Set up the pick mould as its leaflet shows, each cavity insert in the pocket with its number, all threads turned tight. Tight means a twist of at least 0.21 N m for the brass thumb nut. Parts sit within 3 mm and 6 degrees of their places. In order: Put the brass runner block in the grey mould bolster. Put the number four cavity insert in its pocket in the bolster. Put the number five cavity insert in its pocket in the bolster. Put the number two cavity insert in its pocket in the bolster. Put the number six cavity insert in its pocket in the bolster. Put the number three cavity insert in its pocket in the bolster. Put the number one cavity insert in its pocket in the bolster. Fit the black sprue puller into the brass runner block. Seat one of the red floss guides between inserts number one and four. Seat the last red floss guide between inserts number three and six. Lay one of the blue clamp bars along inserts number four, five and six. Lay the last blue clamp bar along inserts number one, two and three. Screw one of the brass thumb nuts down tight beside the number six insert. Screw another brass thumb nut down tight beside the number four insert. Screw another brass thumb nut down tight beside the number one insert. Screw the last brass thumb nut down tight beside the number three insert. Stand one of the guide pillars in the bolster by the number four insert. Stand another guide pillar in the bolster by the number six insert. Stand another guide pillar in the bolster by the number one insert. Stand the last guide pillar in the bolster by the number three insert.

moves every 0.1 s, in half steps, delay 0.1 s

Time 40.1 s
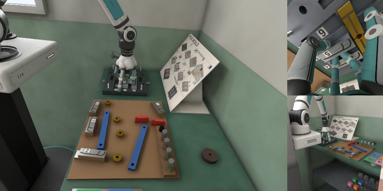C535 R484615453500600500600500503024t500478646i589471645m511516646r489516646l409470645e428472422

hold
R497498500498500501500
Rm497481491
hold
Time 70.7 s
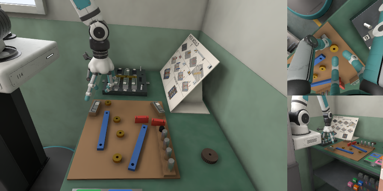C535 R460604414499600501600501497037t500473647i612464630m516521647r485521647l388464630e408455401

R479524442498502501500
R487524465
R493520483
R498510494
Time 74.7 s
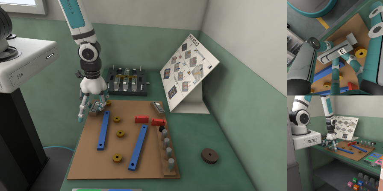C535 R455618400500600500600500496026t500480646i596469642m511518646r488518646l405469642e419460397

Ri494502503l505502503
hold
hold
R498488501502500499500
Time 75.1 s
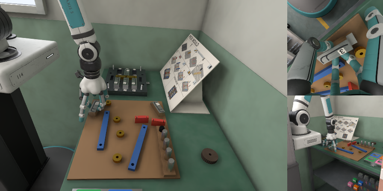C535 R455618400500600500600500496026t500480646i589471645m511518646r488518646l410471645e419460397

R501476504t500523486m492481489
R501456519
R505438538r507482490
R512428562500498500500
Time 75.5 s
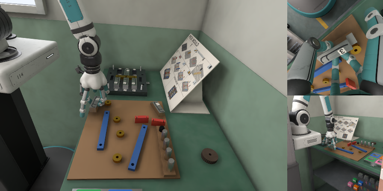C535 R456612403500600500600500496026t500480646i589471645m512518646r488518646l411471645e414458397

R517426583
R520436598500498500500m493480489
R520452605502496499500
R523470609503496500500
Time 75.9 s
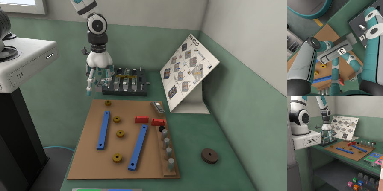C535 R459598422501600499600499497026t500480646i589471645m512518646r488518646l411471645e403453402

R523486609
R524494610501498502500m493480488r506481489
R522496612502496499500
R522496612502496499500
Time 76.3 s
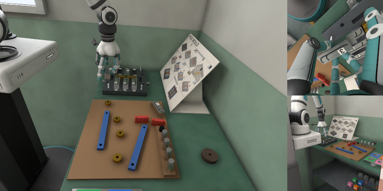C535 R465596446500600499600500499026t500480646i589471645m512517646r488517645l411471645e406456411

R520498608
R522502604503498500500
R521508600
R517524586502498499500
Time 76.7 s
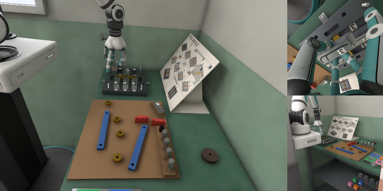C535 R469597470500600500600500501026t500479646i589471645m512517646r488517645l411471645e412461422

R513540567502496499500m494480489r505481490
R508548539
R503546518
R500532503
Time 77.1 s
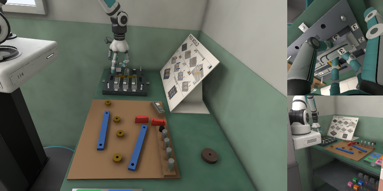C535 R472606483500600500600500503026t500479646i589471645m512517646r488517645l411471645e418470433

R499518498
R499506498
hold
hold
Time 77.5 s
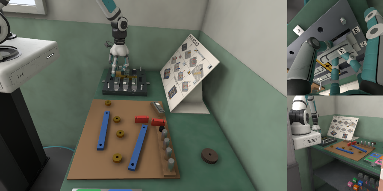C535 R472611483500600500600500503026t500479646i589471645m512517646r488517645l411471645e421473435

Rt500524485m495480489r505482491
hold
R496496498500500503500
R495498496
R497500495500498503500
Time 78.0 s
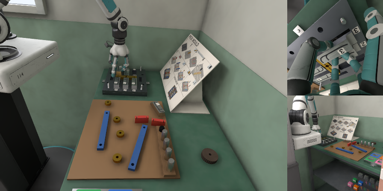C535 R472611483499600500600501503026t500479646i589471645m512517646r488517646l411471645e421473435

R498500497
R499502498500500500500
R497504500m496480489r504481490
R496506498
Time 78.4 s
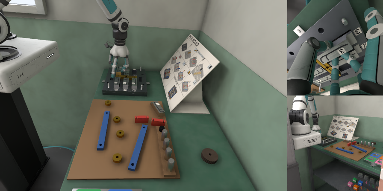C535 R472612483498600500600502504026t500479646i589471645m512517646r488517646l411471645e422474436

R498506497
R498506497
R498504497
R498502497
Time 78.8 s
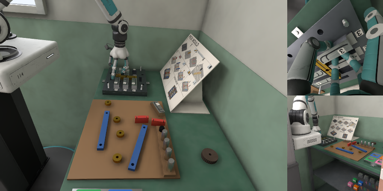C535 R472615483498600500600502504026t500479646i589471645m512517646r488517646l411471645e423475437

Rr503482491
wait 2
R499494498500500500500
Rm497480490
hold
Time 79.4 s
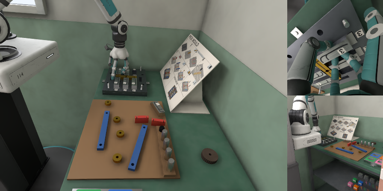C535 R472615483499600500600501503026t500479647i589471645m512517646r488517645l411471645e423475437

hold
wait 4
R498498497t500518489m497486493r502488494
Rt500505498m499496499r500496499
Rt500499500m500501500r500501500
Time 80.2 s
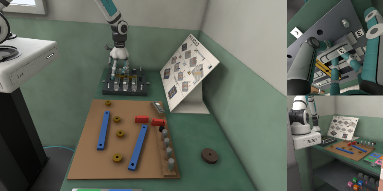C535 R472615483499600500600501503026t500478647i589471645m512517646r488517645l411471645e423475437

Rm501501500r499501500
Rt500500499r499501500
Rm501501500r498501500
Rt500499499m502503500r497503500
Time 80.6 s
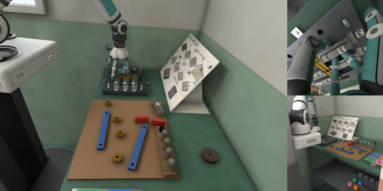C535 R472615483499600500600501504029t500476647i589471645m513517646r488518645l411471645e423475437

Rt500498499r496503500
Rm503504500r496504501
Rt500499500
hold
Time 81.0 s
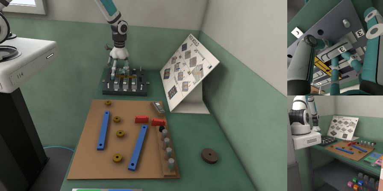C535 R472615482499600500600501504033t500474646i589471645m514519645r486519645l411471645e423475437

hold
R500494497t500501500m502503501r497504501
R504484495500506500500m503503502r497504502
R510468483500520500500
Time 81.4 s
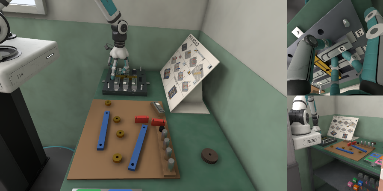C535 R472614482499600500600501503036t500474646i589471645m515521645r484521645l411471645e423475436

R517454468500536500500t500499501i506498497m500500501r500500501l494498497
R530446449500556500500t500499500i512496493r502499500l487496493
R542450434500570500500t500499500i513496492l483494489
R548466422498578501500i513496492r501499500l485495489
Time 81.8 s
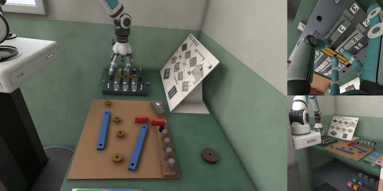C535 R478604474499600500595501470037t500474647i596469641m516521647r484522646l402469641e421470430

R550482418497582500500i510497493
R552492417497582500500i508497494l493498494
R552496414499582498500i507498494
R552498414499584498500l497499497
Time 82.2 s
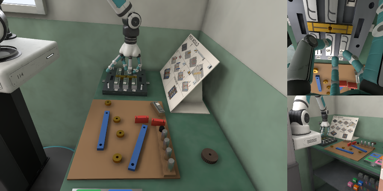C535 R489601457499600500561501421037t500474646i609465633m516521647r485521647l390464631e424468422

R553498416499584498500i503499497
R553498416499582498500
R552498414497582500500
R552498414497582500500
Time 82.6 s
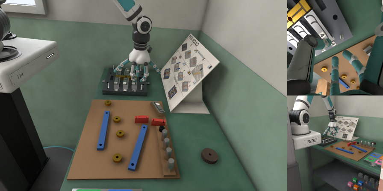C535 R501601438499600500502500400037t500474647i612464629m516521647r485521647l388464629e430470414

R553498416499582498500
R553500416499582498500
R552502417499582498500
R548512422499580498500
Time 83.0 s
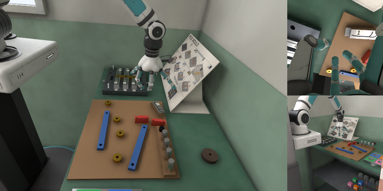C535 R514601420499600500443499418037t500474647i612464629m516521647r485521647l388464629e436473406

R543520428499576498500
R534532444500562500500
R524536461500546500500
R509528479499526498500
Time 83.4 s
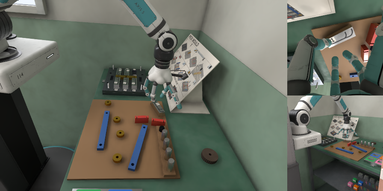C535 R523607407499600501410499457037t500474647i612464629m516521647r485521647l388464629e443480400

R500516490499510498500
R498506497
hold
hold
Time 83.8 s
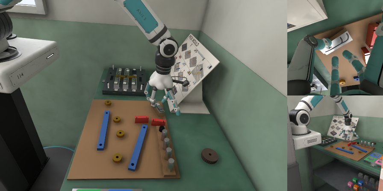C535 R524611405499600500407499464037t500474647i612464629m516521647r485521647l388464629e446483399

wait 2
R500500500t500498500m501502500r499502500
R502506499499502498500r498502500
R500514497t500498500
R499518498r499501500
R499520498
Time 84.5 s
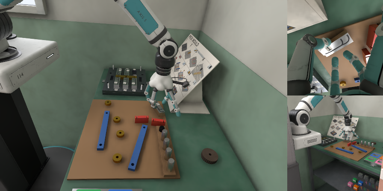C535 R524613405500600500406500465041t500472647i612464629m517523647r483523647l388464629e446484399

R499520498
R496516498
R496508498
hold
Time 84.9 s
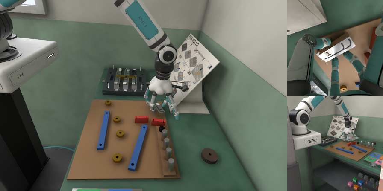C535 R524617405500600500406500465042t500471647i612464629m517523647r483523647l388464629e448486399

R499500498
hold
hold
hold
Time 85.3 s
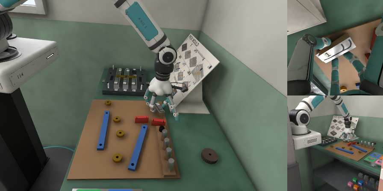C535 R524618405500600500406500465042t500471647i612464629m517523647r483523647l388464629e448487399

hold
Rt500503500m498497500r502497500
Rt500507500m496495500r504495500
Rt500510500m494492500r506492500
Rt500502499m498498499r502498499
Rt500508496i498501502m495493496r505493496l502501502
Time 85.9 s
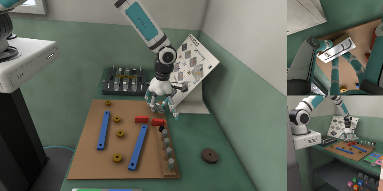C535 R524618405500600500406500465030t500478647i612464629m514519647r486519647l388464629e448487399

Rt500516490i496501504m491487491r509487491l504501504
Rt500522486i494502505m489483489r511484489l506502505
Ri494502505l506502505
Rt500521487i494502505m490483490r509484490l506502505
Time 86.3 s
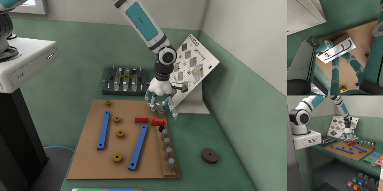C535 R524618405500600500406500465026t500479645i608465633m511517645r489518645l392465633e448487399

Ri494502505m491483490l506502505
Ri494502504r508483491l506502504
Ri494502504l506502504
Ri493502504l507502504
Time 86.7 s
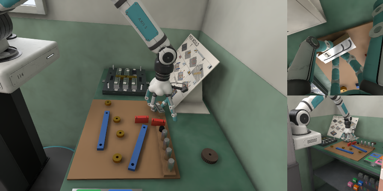C535 R524618405500600499406500465025t500479645i601467639m511517645r489517645l399468639e449487399

R497490500i493502504r507483490l507502504
R497482500502498499500i493502504l507502504
R492468510502488499500i493502504m492482489l507502504
R487450526500472500500
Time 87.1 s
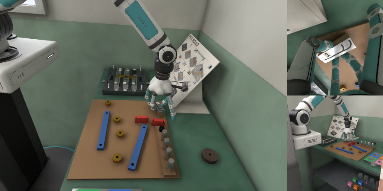C535 R524616405500600500407500464025t500479645i593470643m511517645r489517645l407470643e448486399

R478434552500454500500
R470430575502436499500
R462438593502424499500
R458456603500420500500m493482490r506482490
